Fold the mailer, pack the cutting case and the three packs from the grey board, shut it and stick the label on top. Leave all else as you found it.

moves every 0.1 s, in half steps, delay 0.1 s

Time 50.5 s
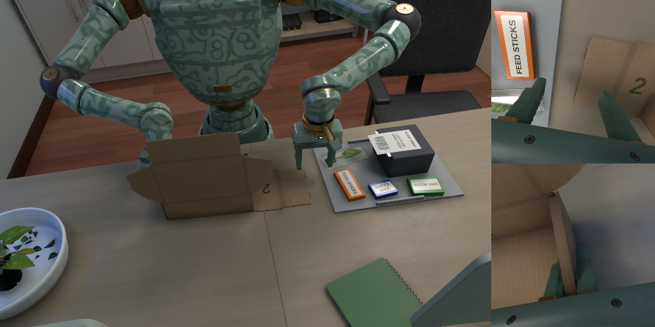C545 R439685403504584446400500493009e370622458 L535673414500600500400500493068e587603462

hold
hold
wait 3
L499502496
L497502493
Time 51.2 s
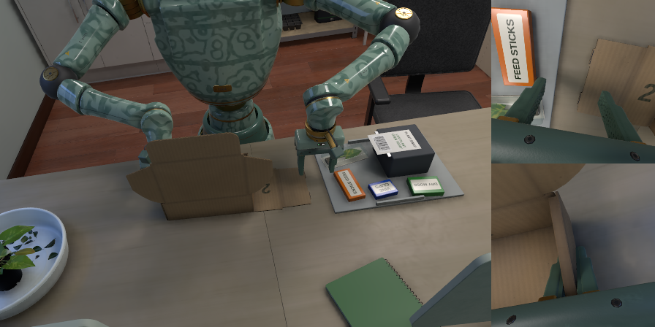C545 R439685403504584446400500493009e370622458 L536676414500600500400500493068e588606463

hold
L498502498
hold
hold
L498518500500500500460
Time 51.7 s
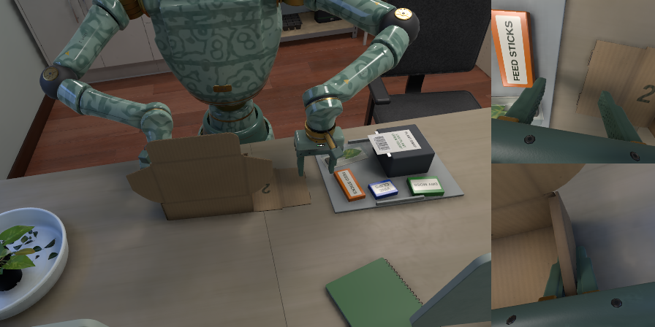C545 R439685403504584446400500493009e370622458 L536676414500600500400500493068e587606463

L498536502500500500460
L497548504502498500460
L498550502500498500472
L497546504
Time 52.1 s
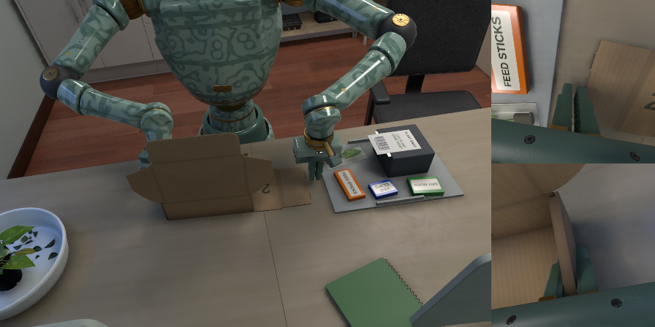C545 R439685403504584446400500493009e370622458 L536684415500600500400500493000e586609463

L493536503
L482520498
L472506496
L472498496501500506500
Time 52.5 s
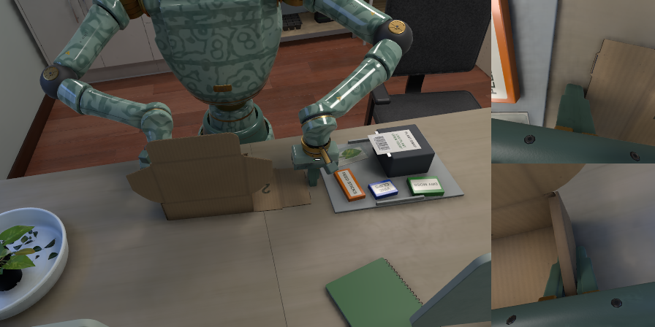C545 R439685403504584446400500493009e371622458 L534689415501600500400501492000e585612462

L482486496500500512500
L482472496498500520500
L478462498500500522500
L470458498501500516500
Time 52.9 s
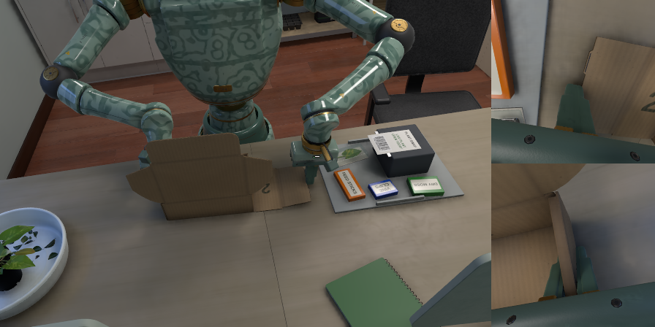C545 R439685403504584446400500493009e370622458 L532685415493600499401493492000e586612463

L462460496500500510500
L450468496500500510500
L440478496500502510500
L427496496500502512500
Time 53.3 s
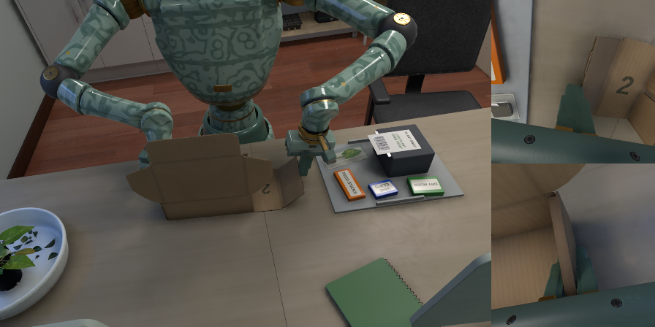C545 R439685403504584446400500493009e370622458 L526677414486599499401486492000e586609463

L432508493500500512500
L460528494500498510500
L488546498
L500540498500500502500
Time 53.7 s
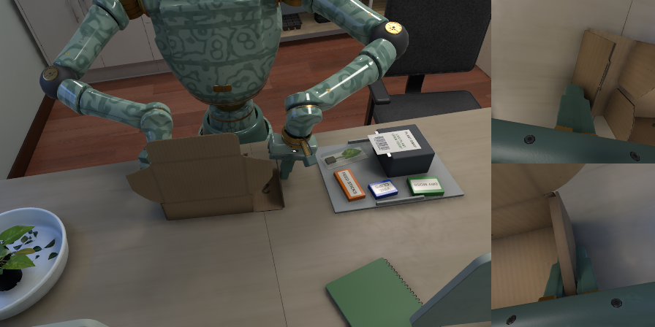C545 R439685403504584446400500493009e370622458 L515680414480598499402480492000e581612459

L498516498
L495490497
L490470498
L482456496499500496500
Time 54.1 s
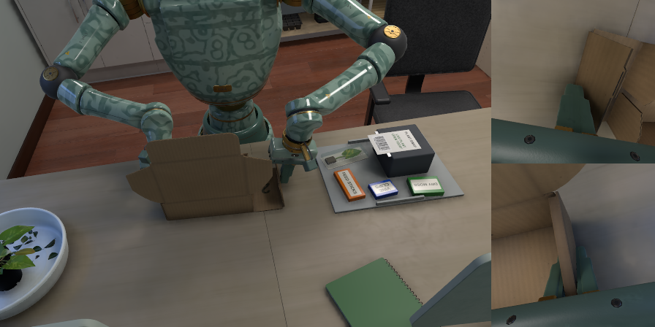C545 R439685403504584446400500493009e370622458 L515682414480598499402480492000e581614459

L474452497496500491500
L460450494493500486500
L448450494489500484500
L438458492485500481500
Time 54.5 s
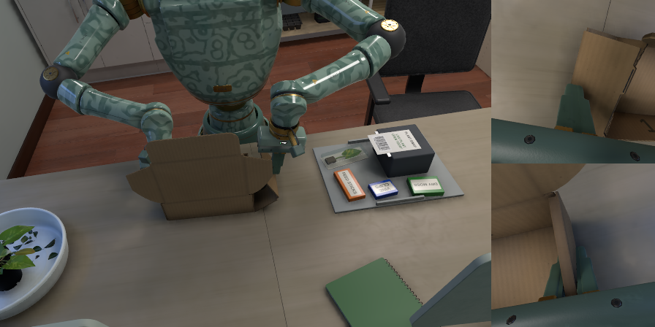C545 R439685403504584446400500493009e370622458 L508672413487599495401487493000e577608455

L439468490485498481500
L459482492490498488500
hold
hold
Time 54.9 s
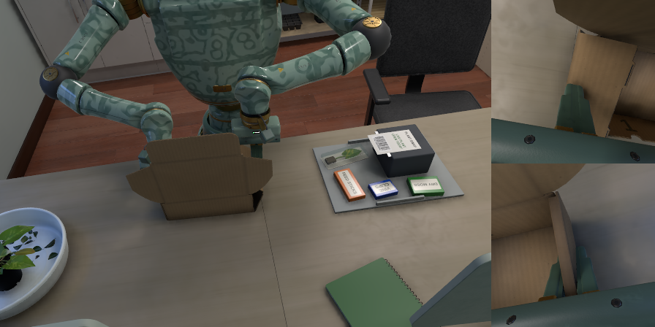C545 R439685403504584446400500493009e371622458 L498666412498599486400497493000e566603447

hold
hold
L487500495493500495540
L473498494485498491540
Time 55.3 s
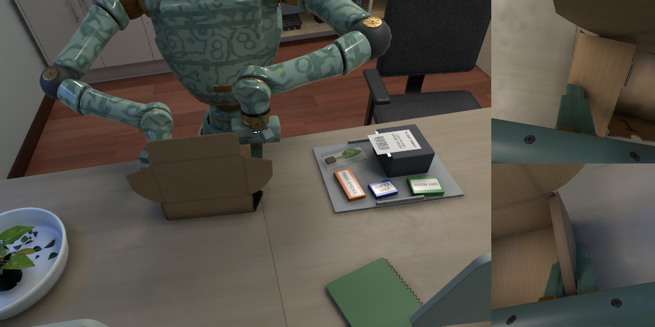C545 R439685403504584446400500493009e370622458 L498666412498599485400497493000e566603447

L471502494483498493540
L477506493482500496538
L487514493482500498500
L491522492482500500500
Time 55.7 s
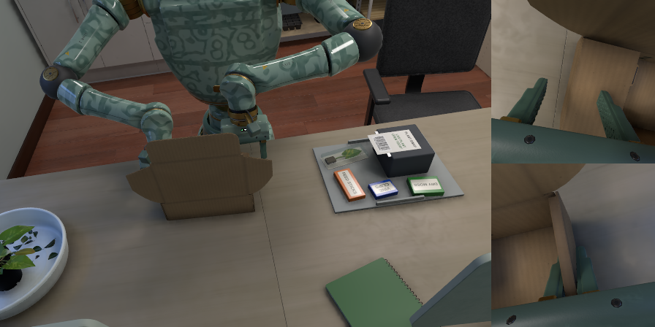C545 R439685403504584446400500493009e370622458 L493666411503596472400501492065e561602444

L496528491482500500500
L498532487482500498500
L499534485482500498500
L502528482484500499500
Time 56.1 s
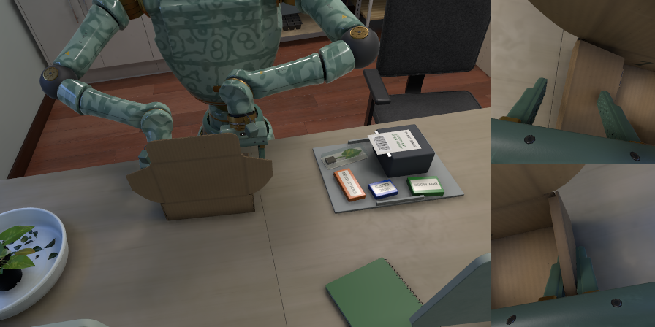C545 R439685403504584446400500493009e371622458 L492671409503591459400500492065e560606445

L502518488490500498500
L501508494
hold
hold
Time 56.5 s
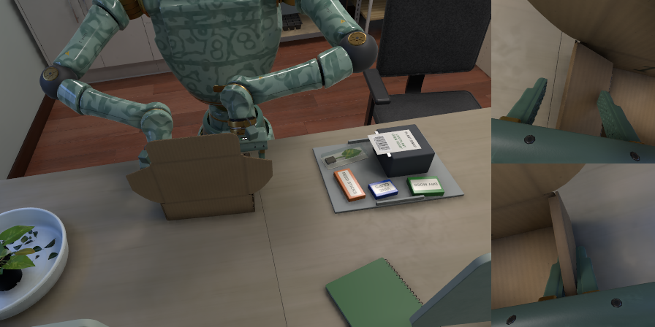C545 R439685403504584446400500493009e370622458 L492674407504588453400500492065e559609445

L508528489490500498460
L516552481482500498460
L514550482484500499460
L513534484488500498479
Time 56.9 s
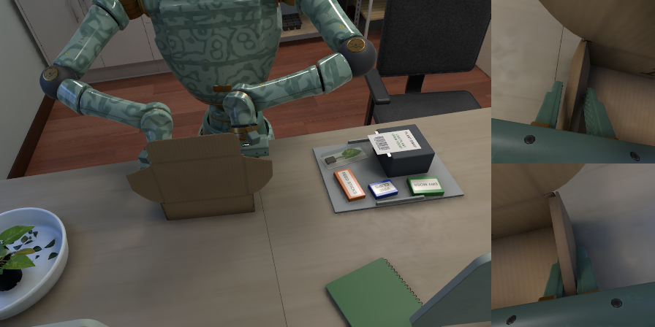C545 R439685403504584446400500493009e371622458 L493680406503584446400499493018e560613446

L511524488
L508520489498498498500
hold
L508518491502498498496
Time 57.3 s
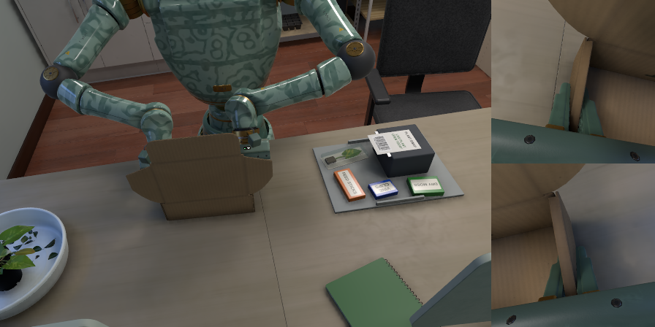C545 R439685403504584446400500493009e371622458 L493682405504582442400500493010e560616447

L507516493
hold
hold
hold
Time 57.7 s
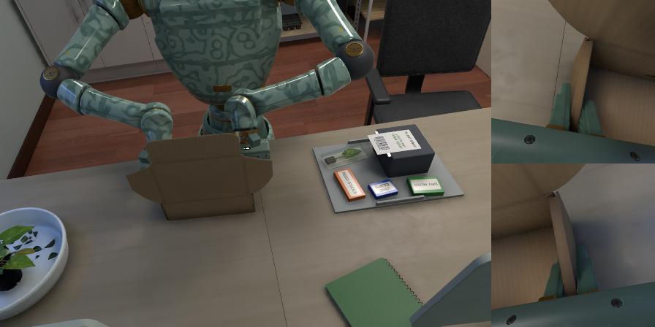C545 R439685403504584446400500493009e371622458 L493682405504582442400500493009e560616447

L504524493502498500504
L500532492
L499536494
L499538496
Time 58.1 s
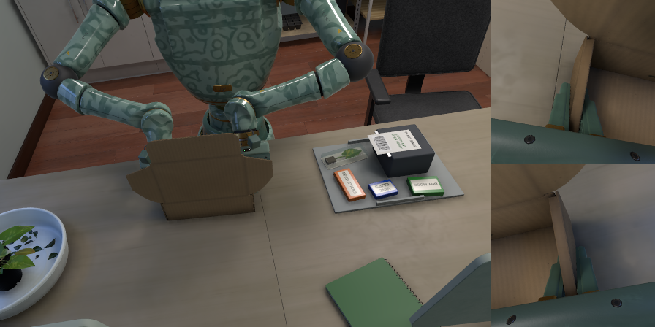C545 R439685403504584446400500493009e371622457 L493684404505581442400501493010e559617447

L501536496
L501538496
L501536496502500500504
hold
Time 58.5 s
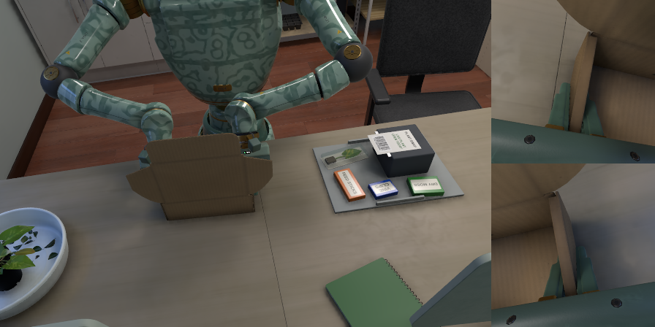C545 R439685403504584446400500493009e371622457 L493685405505583444400501492010e559618447

L499530494
hold
hold
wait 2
L499530494496500501510
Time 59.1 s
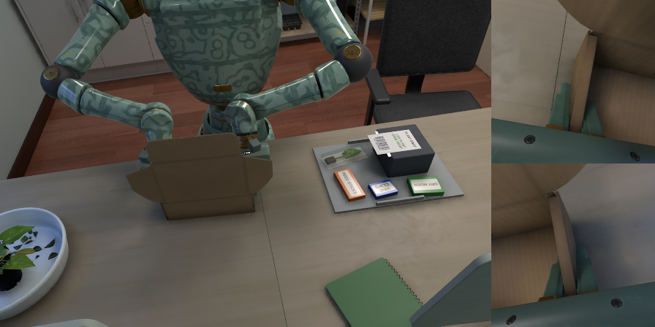C545 R439685403504584446400500493009e371622457 L493685405505583444400501492010e559618447

L499532494496500501504
hold
hold
L502528492495498497500
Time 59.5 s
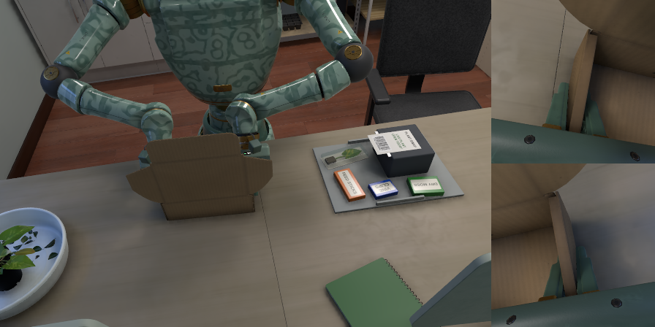C545 R439685403504584446400500493009e371622458 L493686405503584445400499493014e559618448

hold
hold
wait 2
R499520496492500500525 L502528492493498496540
L502528492493498496540
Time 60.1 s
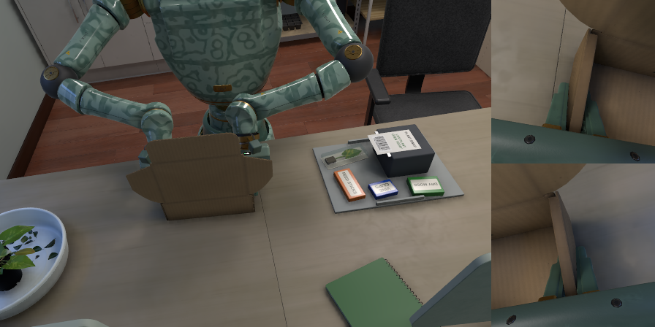C545 R439685403504584446400500493009e371622457 L493686405503584446400499493014e559618448

R499520496 L502528492493498496540
hold
hold
hold
R500508498e498500500 L503506495
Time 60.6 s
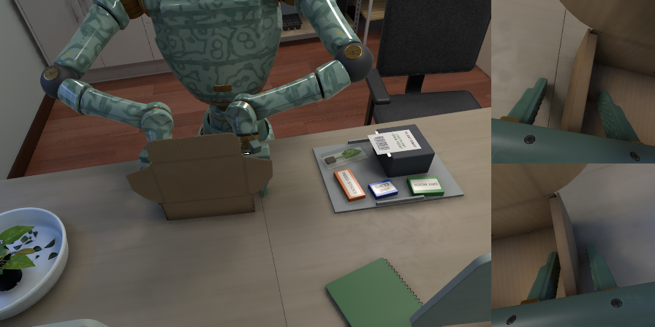C545 R439685402504583445400500493034e371622458 L493686405503584446400499493065e559618448

R500482502 L502468500e503482495
R500450510498500500500 L500426512495506497500e514458493
R502418519506500499500 L498396528501522494500e525436495
R496408532520500502500 L512402543508538489500
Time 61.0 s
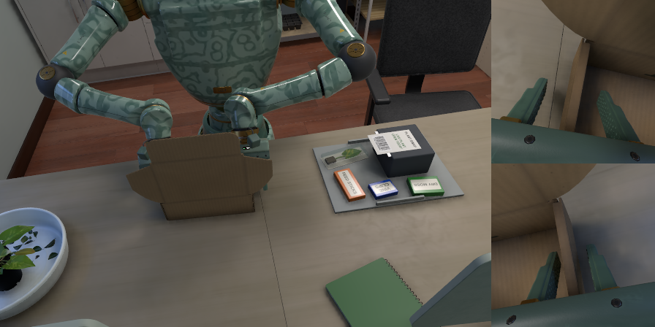C545 R439680403504583445400500493034e369619457 L493678406503583445400500495065e561614446

R484408542530500502500 L537418548515548489500
R462424549534500503500 L563442551519552487500
R435446550534500503500 L584464551519554487500
R418468545534500503500 L596482548519556487500
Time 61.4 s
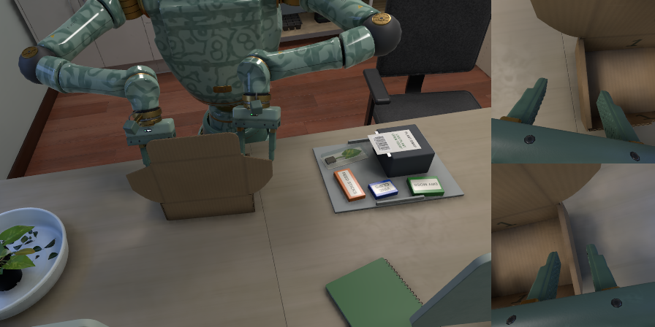C545 R435662411503592461400500493034e364606456 L500661415494589454404507527065e575600451

R417486536532500502500 L603492545519556487500
R438496526524500503500 L606498542519556486500
R471498513 L606502540519558486500
R493500505504500501500 L607508536521558488500
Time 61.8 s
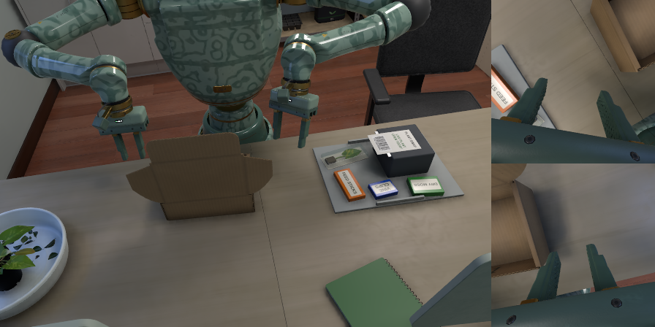C545 R419657419501598481400500492034e354600464 L522658425487595471424510564065e595597470

L606514531521556488500
L601518526519552487500
L589520522515546487500
L576522515512534490500
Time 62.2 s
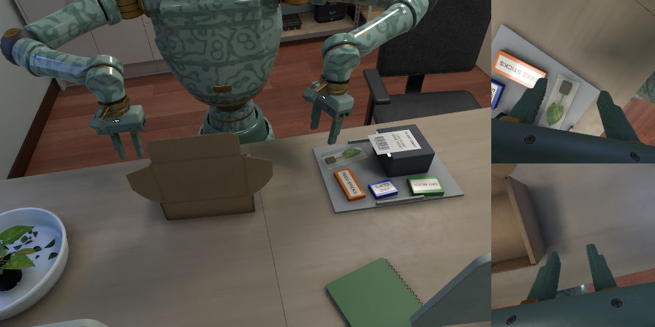C545 R418657420501599483400500492034e354600465 L544661432488599490456504590065e604596485

L563524511507520495500
L544518507
L520508504500502498500
hold
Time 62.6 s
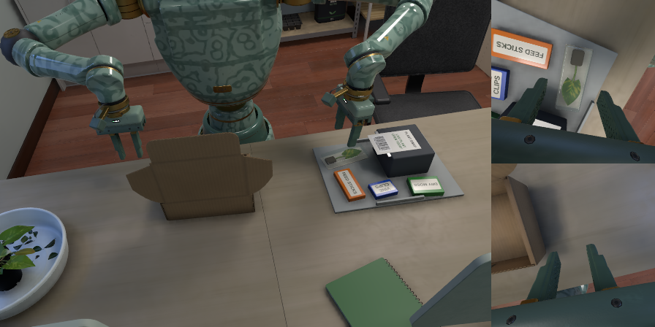C545 R418657419501599483400500492034e354600465 L558665434491600498473500596065e606596492

L500500500
hold
L502514502500498500497
L503538505500496500500
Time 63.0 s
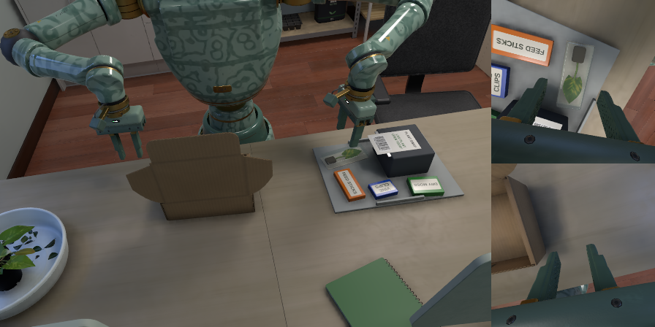C545 R418657419501599483400500492034e354600465 L559665434492600498473500596065e606596492

L505556505500496500500
L505564507500496502500
L503560505500496502500
L501552504
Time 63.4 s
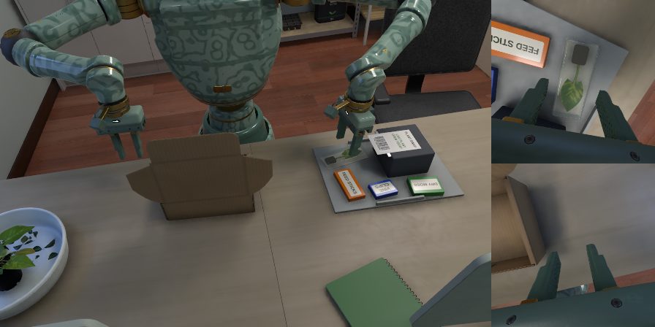C545 R418657419501599483400500492034e354600465 L560676435492600498470499595062e606599491

L502546502
L500538502e496506489
L500524500
L500510500
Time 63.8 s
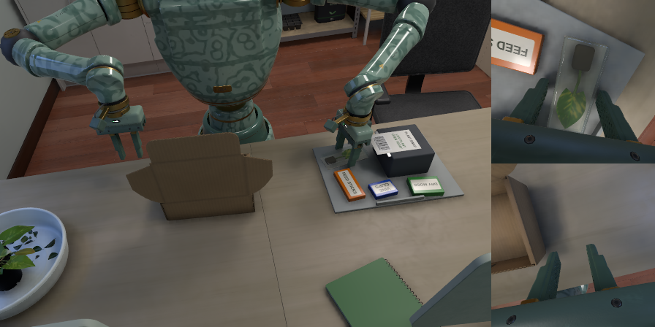C545 R418657420501599483400500492034e354600464 L560686436491600498470499595062e605602489

hold
L500506500500500500500
hold
hold
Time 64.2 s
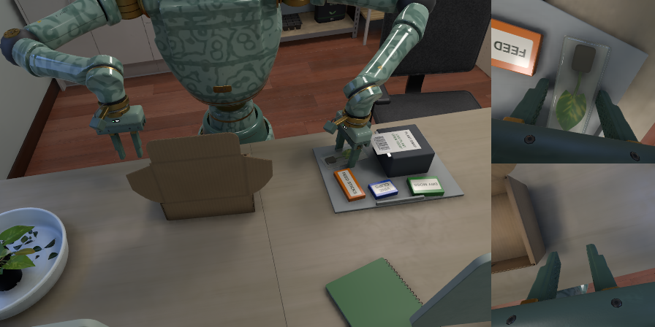C545 R418657420501599483400500492034e354600464 L560687436492600497470500595061e605602489

L500506500500500500496
hold
L500506500500500500496
hold
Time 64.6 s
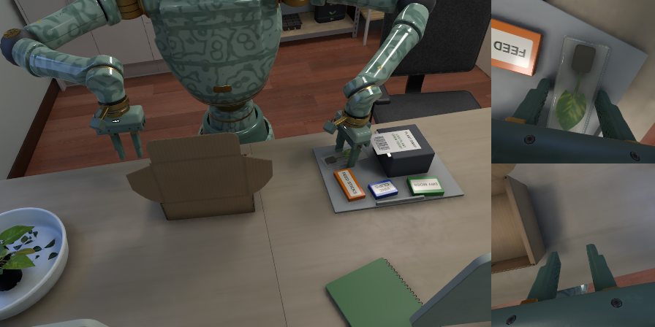C545 R418657420501599483400500492034e354600464 L560687436492600497470500595057e605602489

L500506502500500502496
hold
L500506500500500500496
hold
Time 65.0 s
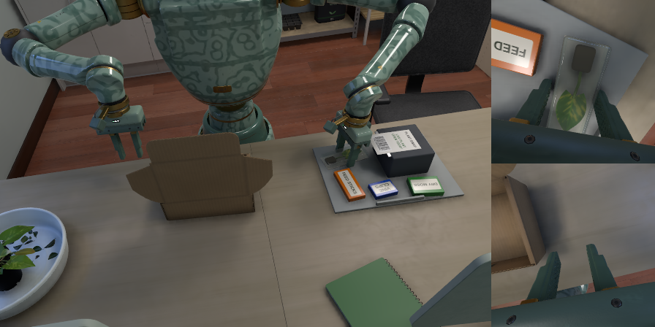C545 R418657420501599483400500492034e354600464 L560687436492600497470500595052e605602489

L500506500500500500496
hold
L500506500500500500496
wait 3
L486484499
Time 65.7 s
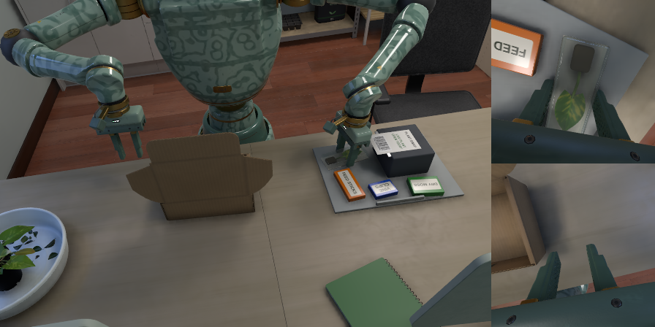C545 R418657420501599483400500492034e354600464 L560687436492600497470500595050e605602489

L471462500
L469432500
L478414500502498500500
L486402499502482500500
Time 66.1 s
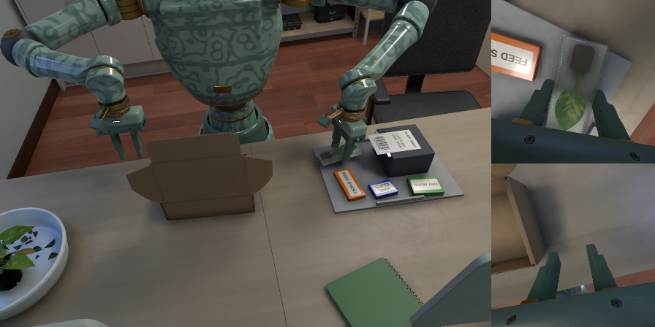C545 R418657419501599483400500492034e354600464 L555679435492600497469501595050e605600489

R500500500 L487402495502464500500
L462426476500452500500
L429456457502444500500
L411482445502440500500e450484402
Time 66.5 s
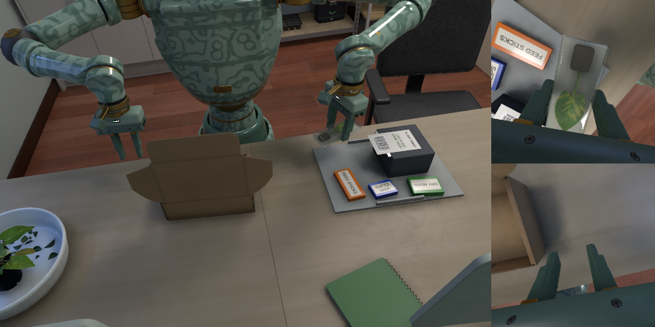C545 R418657420501599483400500492034e354600464 L550660433493600495448500586050e604595487

L407494445500440500500
L405500452500440500500
L402504462500440500500
L398506469500440500500
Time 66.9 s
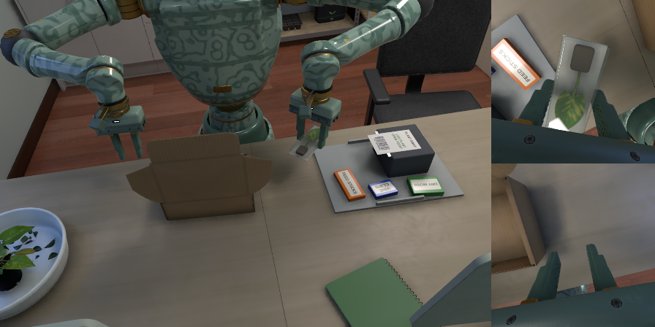C545 R418657419501599483400500492034e354600464 L531658422496600493417500555050e592592466

L396508477500440502500
L395510485500440502500
L394512489500442500500
L398514490500460500500
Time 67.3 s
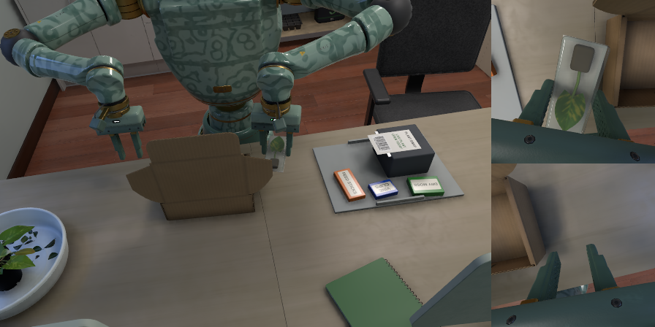C545 R418657419501599483400500492034e354600464 L508660416499600492401500513050e573590450

L403516487498478502500
L413516487
L423514489500498502500
L435512489
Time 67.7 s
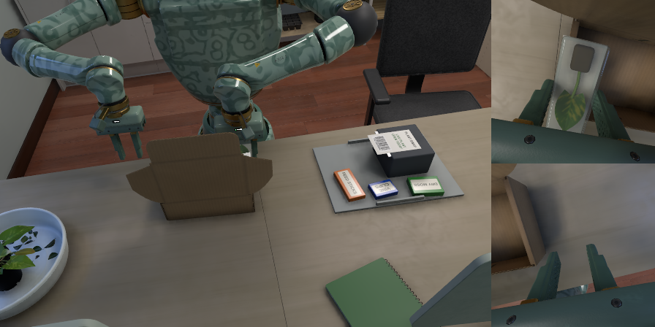C545 R418657419501599483400500492034e354600464 L487663413501600491400501493050e553590441

L447508489
L471504494
hold
hold
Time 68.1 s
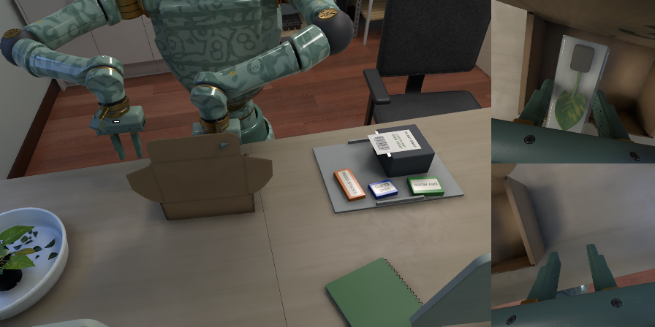C545 R418657419501599483400500492034e354600464 L476665411501600492400500493050e542592439

hold
L500500502
hold
hold
L501498504
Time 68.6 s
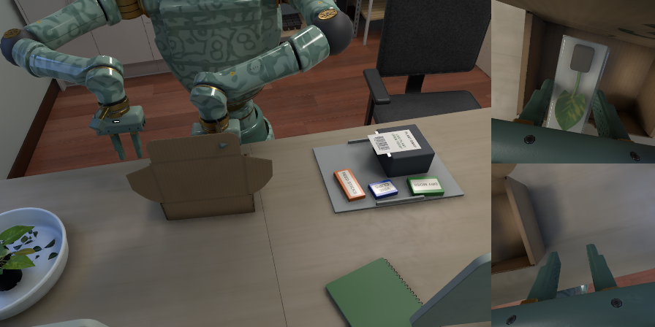C545 R418657419501599483400500492034e354600465 L476665411500600491400500493050e542593439

hold
hold
hold
L503520496
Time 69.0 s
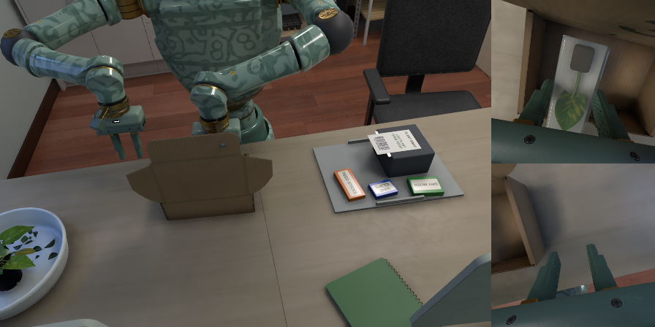C545 R418657419501599483400500492034e354600465 L476665412500600491400500493050e543592439

L505542493
L504558493
L501564496
L500562498
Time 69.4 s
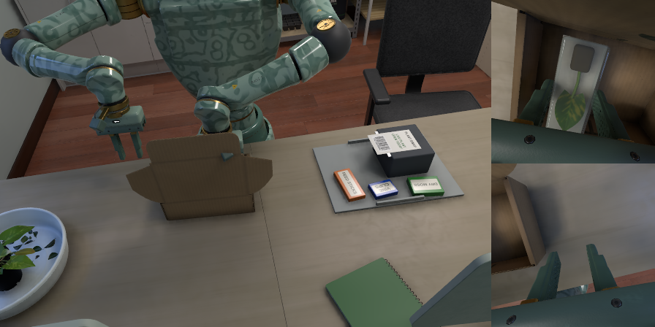C545 R418657419501599483400500492034e354600465 L477675410501600492400500493050e542598439

L500554498
L500542498
L500532498
L500518498
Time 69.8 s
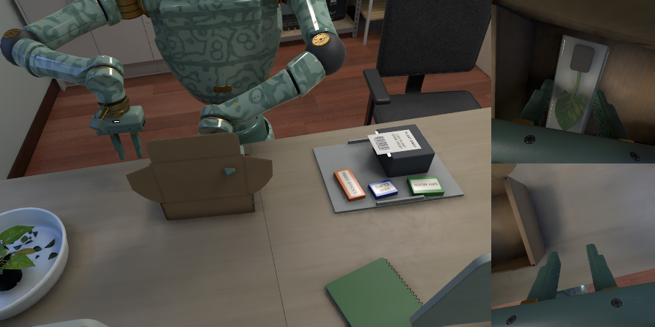C545 R418657419501599483400500492034e354600464 L477686410501600492400500493050e540606440

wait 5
L500498500
hold
L500496500
hold
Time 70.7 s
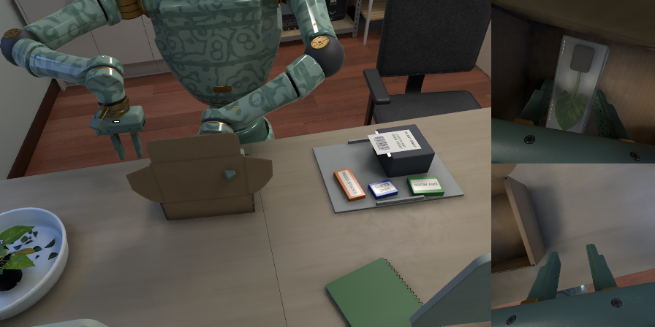C545 R418657419501599483400500492034e354600465 L477688409501600492400500493050e540607440

hold
L500500500500500500513
hold
hold
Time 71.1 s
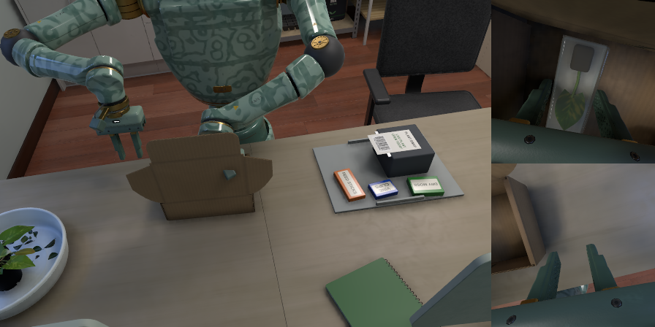C545 R418657419501599483400500492034e354600465 L477687409501600492400500493062e540607440

hold
L502492502
L502458502
L502420502
L499398504500498500500
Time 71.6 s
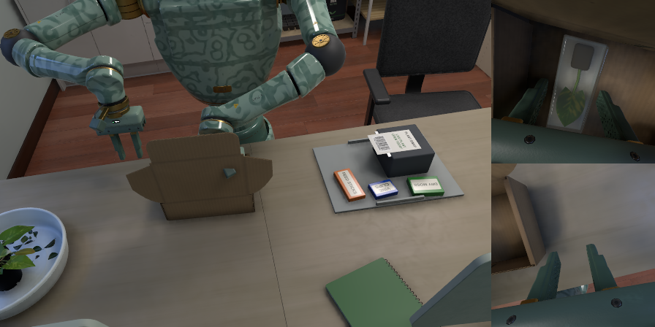C545 R418658419501599483400500492034e354600464 L477684409501600491400500493063e540605440

L505394505498496500500
L533410507498496500500
L566432505498494500500
L593458502498494500500
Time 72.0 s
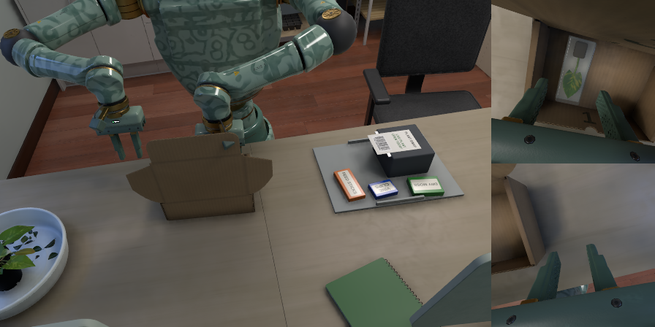C545 R418658419501599483400500492034e354600465 L480663410501599490400500491063e546591439

L608478501498494498500
L612492500498492498500
L612498500498492500500
L612502500496494499500
